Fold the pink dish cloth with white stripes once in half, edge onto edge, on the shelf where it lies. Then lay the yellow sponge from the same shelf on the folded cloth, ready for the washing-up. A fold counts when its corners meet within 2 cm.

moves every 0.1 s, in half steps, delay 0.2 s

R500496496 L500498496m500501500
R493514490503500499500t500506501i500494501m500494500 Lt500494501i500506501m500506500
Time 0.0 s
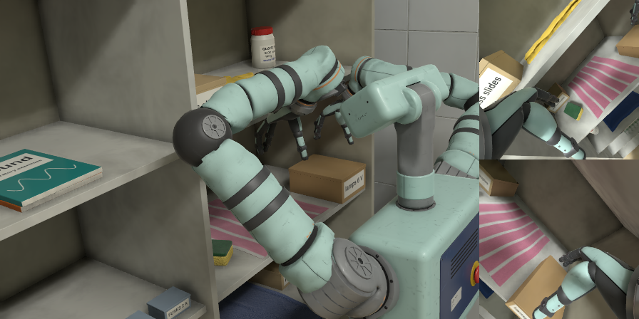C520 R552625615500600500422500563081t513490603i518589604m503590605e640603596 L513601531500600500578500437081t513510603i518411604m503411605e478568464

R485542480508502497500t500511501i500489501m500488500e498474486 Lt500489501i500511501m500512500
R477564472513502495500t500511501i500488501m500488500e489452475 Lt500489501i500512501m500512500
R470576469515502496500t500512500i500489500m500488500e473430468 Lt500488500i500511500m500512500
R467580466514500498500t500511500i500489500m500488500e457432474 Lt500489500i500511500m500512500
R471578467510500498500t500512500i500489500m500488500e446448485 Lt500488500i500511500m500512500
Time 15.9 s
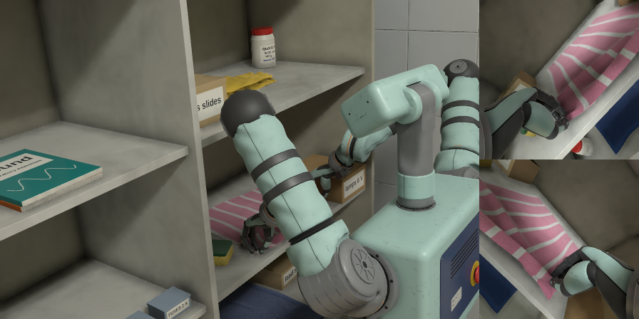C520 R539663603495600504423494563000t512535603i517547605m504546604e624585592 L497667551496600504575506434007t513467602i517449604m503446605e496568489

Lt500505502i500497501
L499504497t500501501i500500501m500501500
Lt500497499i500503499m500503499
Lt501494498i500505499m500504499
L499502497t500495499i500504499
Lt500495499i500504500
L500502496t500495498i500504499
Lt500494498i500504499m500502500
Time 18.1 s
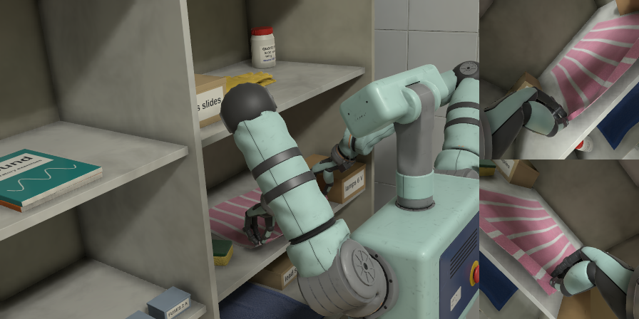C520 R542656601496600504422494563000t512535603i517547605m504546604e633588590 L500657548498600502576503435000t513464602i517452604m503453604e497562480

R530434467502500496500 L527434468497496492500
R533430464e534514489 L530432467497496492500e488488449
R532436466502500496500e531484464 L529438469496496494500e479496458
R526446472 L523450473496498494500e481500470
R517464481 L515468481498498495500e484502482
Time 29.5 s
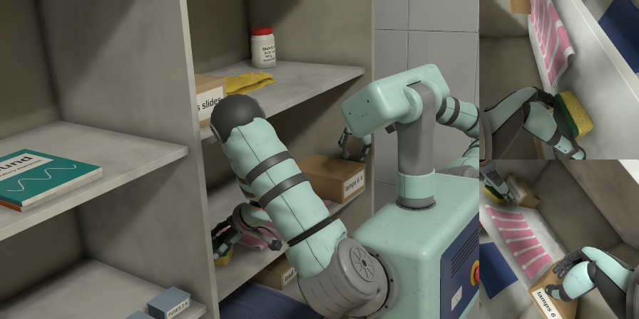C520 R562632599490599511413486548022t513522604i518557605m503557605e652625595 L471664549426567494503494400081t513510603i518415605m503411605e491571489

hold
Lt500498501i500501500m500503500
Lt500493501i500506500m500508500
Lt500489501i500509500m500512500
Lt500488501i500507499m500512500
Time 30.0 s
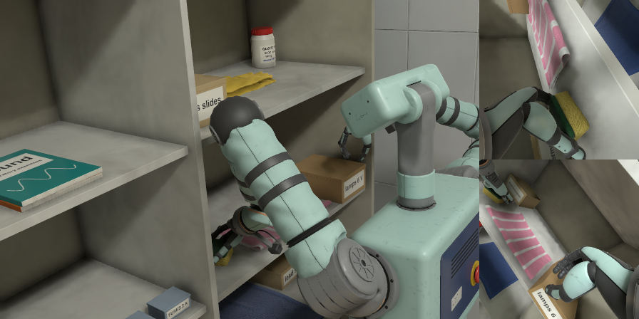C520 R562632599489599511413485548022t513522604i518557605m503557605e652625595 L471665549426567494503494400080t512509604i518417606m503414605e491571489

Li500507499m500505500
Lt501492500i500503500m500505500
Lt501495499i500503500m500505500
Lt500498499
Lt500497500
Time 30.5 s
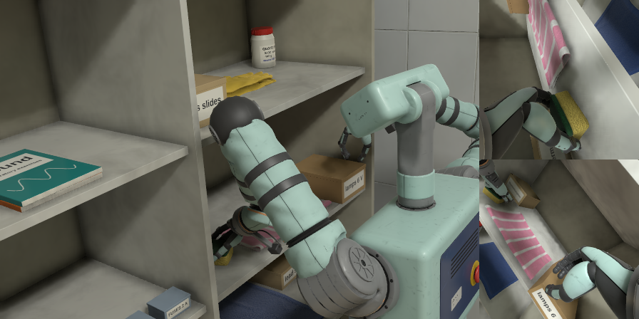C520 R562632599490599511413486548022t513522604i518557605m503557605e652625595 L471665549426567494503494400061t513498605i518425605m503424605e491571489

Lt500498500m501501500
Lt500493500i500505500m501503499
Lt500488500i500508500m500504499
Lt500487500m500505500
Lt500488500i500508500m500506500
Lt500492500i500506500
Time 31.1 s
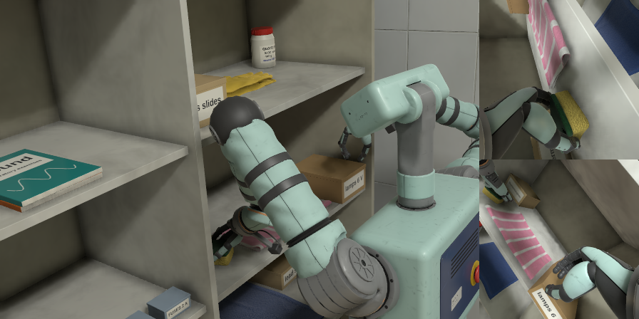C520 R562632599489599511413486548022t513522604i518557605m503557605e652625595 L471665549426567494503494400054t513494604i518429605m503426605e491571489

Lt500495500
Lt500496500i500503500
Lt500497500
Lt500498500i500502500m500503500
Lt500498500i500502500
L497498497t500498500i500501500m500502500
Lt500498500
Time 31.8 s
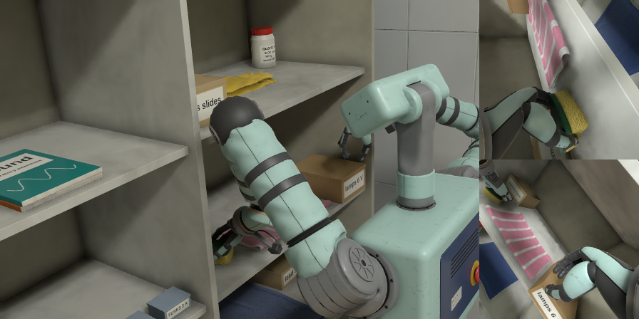C520 R562632599489599511413486548022t513522604i518557605m503557605e652625595 L471665549426567494503494400051t513493605i518431606m503428605e491571489

hold
hold
Lt500497500e482510496
Le443528481
R500496496 Le421546476
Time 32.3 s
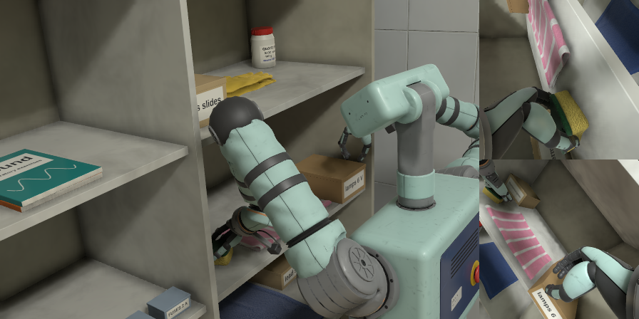C520 R562632599489599511413485548022t513522604i518557605m503557605e652625595 L471665549426567494503494400053t513495605i518430606m503428606e489572489

Le418556472
L500498496e425564476
L500496500
hold
hold
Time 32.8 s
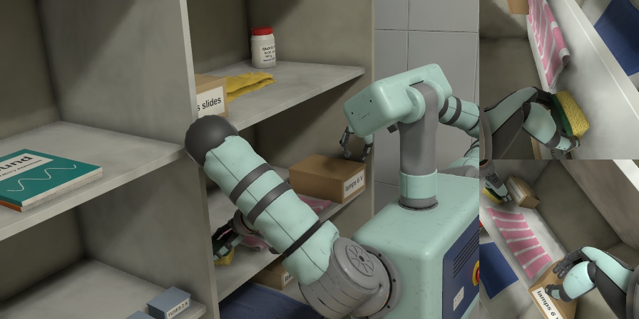C520 R562632599489599511413485548022t513522604i518557605m503557605e652624595 L472664549426567494503494400053t513495604i518430606m503428606e479577485

hold
hold
hold
Le515490505
Le533480510
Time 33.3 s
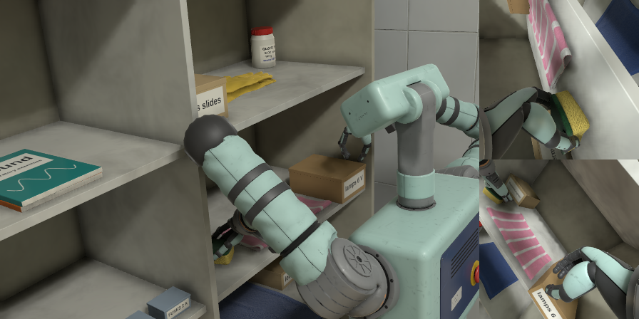C520 R562632599489599511413486548022t513522604i518557605m503557605e652625595 L472664550426567494503494400053t513495604i518430606m503428606e479577486

Le526484510
hold
hold
hold
L497498497
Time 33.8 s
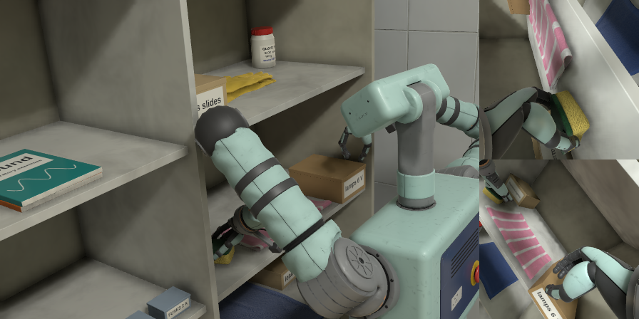C520 R562632599489599511413485548022t513522604i518557605m503557605e652625595 L472664550426567494503494400053t513495604i518430606m503428606e484574487

hold
Lt500492500i500504499m500504499
Lt500488499i500507499m500505499
Lt500486499i500508499m500506499
hold
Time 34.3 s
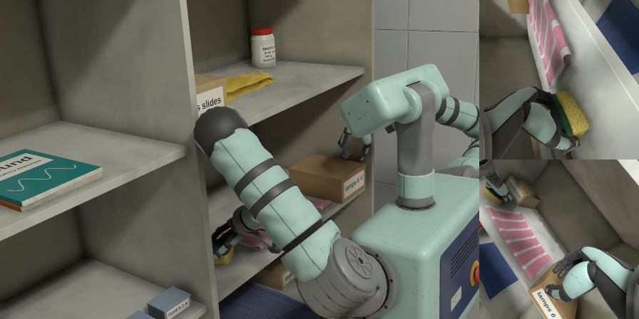C520 R562632599489599511413485548022t513522604i518557605m503557605e652625595 L472664550426567494503494400049t513492604i518432605m503429605e484574487

L506484501500502500500t500489499i499507499m500505499
L513462510t500492500m500505500
L521456518500504500500t500494500i500504500
L529462524500506500500t500496500i500503500m500504500
L536476533500508500500t500497500m500503500
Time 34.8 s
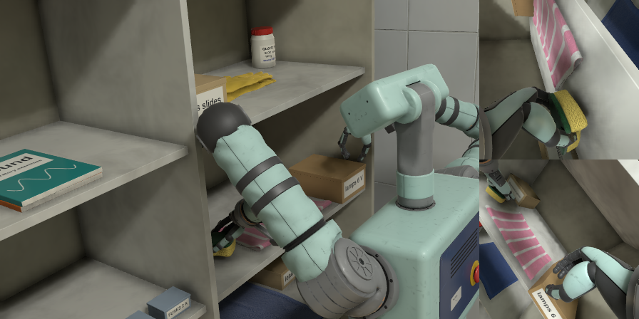C520 R562632599490599511413486548022t513522604i518557605m503557605e652625595 L475658553426567495501494400043t513489604i517434605m503431605e487571485

L542490543499512497500t500498500i500502500
L548500550497518497500
L553504554497520497500t499497500
L550502551499520497500i500502500m500503500
L541500540500518500500
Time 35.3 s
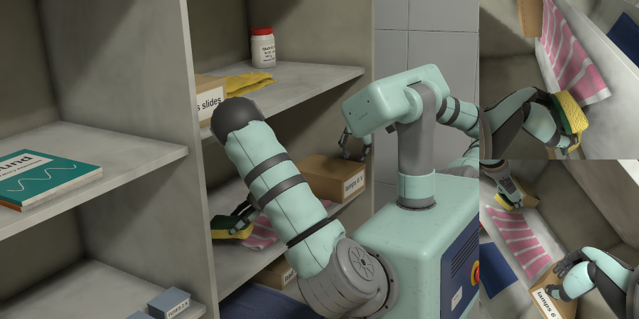C520 R562632599490599511413486548022t513522604i518557605m503557605e652625595 L488657567428569504486491401047t513492605i518433605m503431606e492573492

L527498523500512500500t500495500i500503500m500503499
Lt500492500i500505500m500504499
L501498498t500490499i500506499m500505499
Li500506499
Lt500493499i500504499m500504499
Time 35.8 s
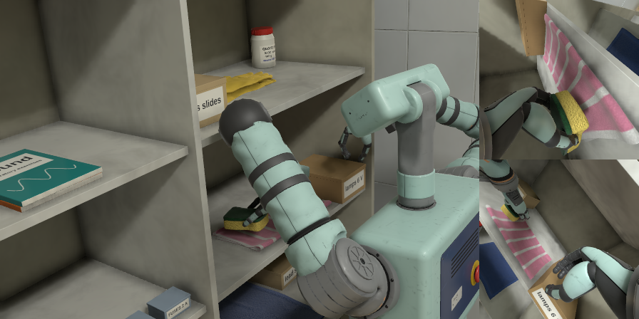C520 R562632599489599511413485548022t513522604i518557605m503557605e652625595 L493657573428569509479491403046t513491605i518433606m503431606e494574496

Lt499495500
L503502499t499497500i500502500m500502500
L504510500i500502500
L505516502501500498500t500497500
L506518505501502498500i500502500
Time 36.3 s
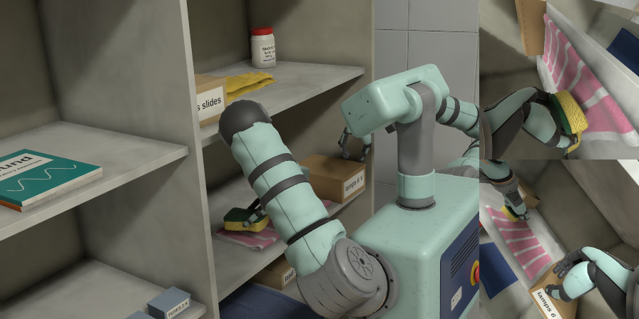C520 R562632599489599511413485548022t513522604i518557605m503557605e652625595 L493659573429569509479491403046t513491604i518433605m503431606e494575497

L506518505
L505516502
L504508500t499498501i500500501m500500499
L503502499t499506501i500491501m500492500
Lt500514500i500486500m500484500
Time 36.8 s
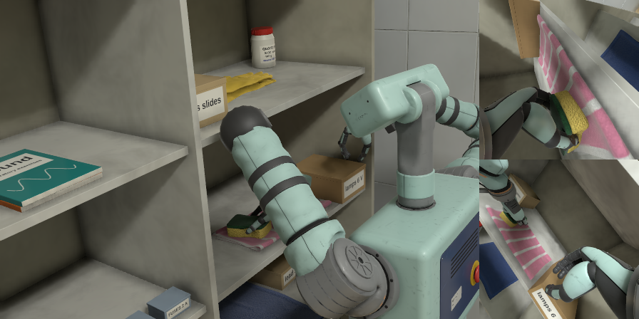C520 R562632599490599511413486548022t513522604i518557605m503557605e652625595 L495664575429570510478492403051t513494605i518431606m503429606e495579500

Lt500514499i500485499m500484500
L500496496t500511498i500487498m500487499
Li500493498m500495499
Lt500502499i500498499
Lt500499500
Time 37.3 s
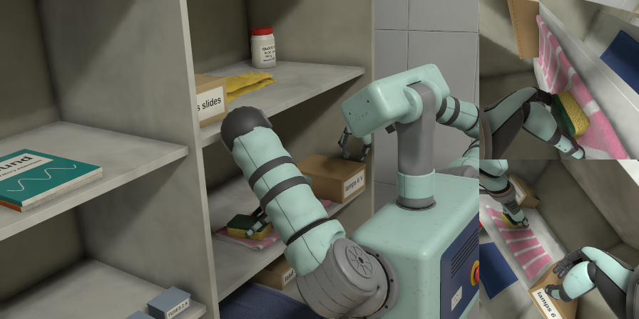C520 R562632599489599511413486548022t513522604i518557605m503557605e652625595 L495664575429570510478492403081t513510603i518412605m503411605e495579500

hold
hold
L505480494502500501500
L510460491
L515450487
L519448482501500498500
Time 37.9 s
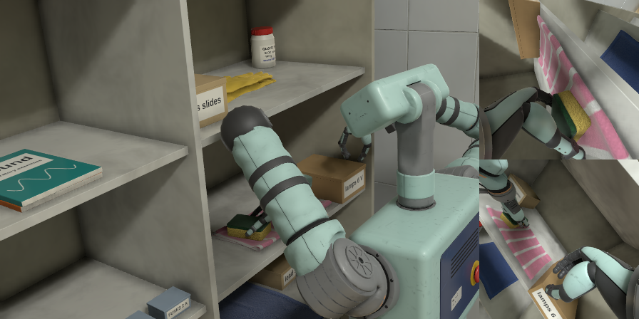C520 R562632599490599511413486548022t513522604i518557605m503557605e652625595 L495661575429569510478492403081t513509603i518416606m503412605e496576499

L526446470502498495500
L534446458502494490500
L541446446504490482500
L545448439503488477500
L539456443503488479500
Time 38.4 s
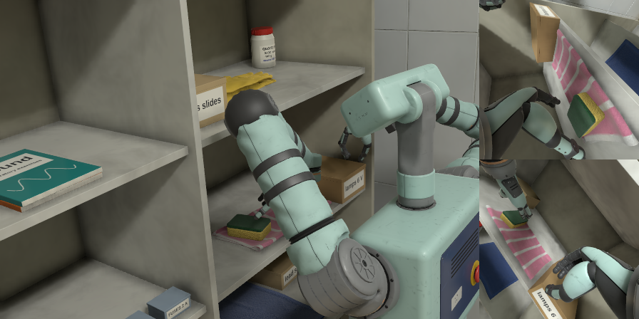C520 R562632599489599511413486548022t513522604i518557605m503557605e652625595 L503647567433573510480495402081t513509603i518416606m503412605e497566487

L532466453504490482500
L518480473502492490500
hold
hold
L499498497
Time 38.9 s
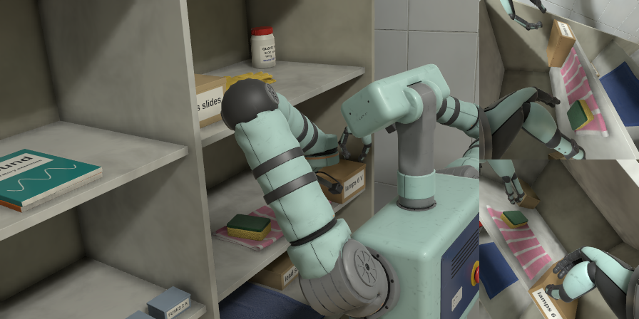C520 R562632599489599511413485548022t513522604i518557605m503557605e652625595 L512638556443582507489501401081t513509603i518415606m503412605e497561479

hold
hold
hold
hold
hold
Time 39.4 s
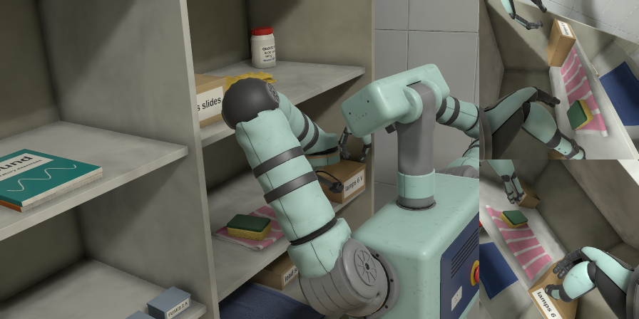C520 R562632599490599511413486548022t513522604i518557605m503557605e652625595 L511639556444582507489500401081t513509603i518415606m503412605e497561479

hold
hold
hold
hold
hold
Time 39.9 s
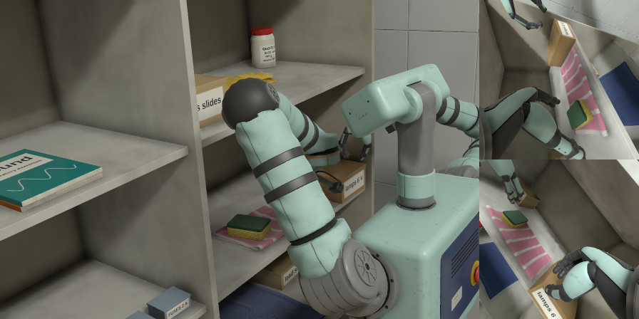C520 R562632599489599511413486548022t513522604i518557605m503557605e652625595 L511639556443582507489500401081t513509603i518415606m503412605e497561479

hold
hold
hold
hold
hold
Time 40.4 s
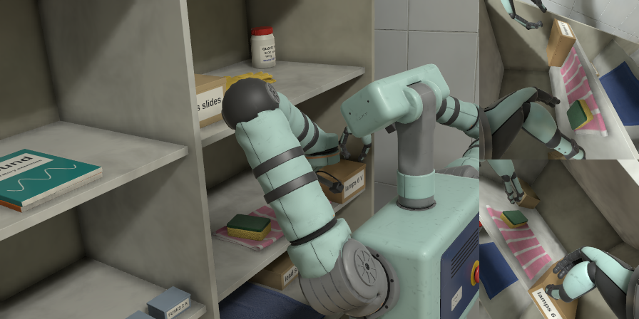C520 R562632599489599511413486548022t513522604i518557605m503557605e652625595 L511639556443582507489500401081t513509603i518415606m503412605e497561479

done
